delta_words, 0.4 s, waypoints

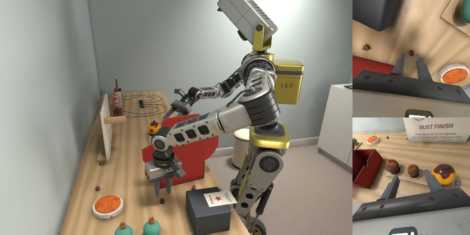R -43 463 1154, -67 53 -52, -61 0 79, 64. L -52 529 667, -5 99 10, -91 0 -42, 30. Base. Camera 585, 0 36 93, 100 1 0

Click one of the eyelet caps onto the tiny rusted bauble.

R right 0 L left 3 down 43 away 5 ccw 1 B500500500
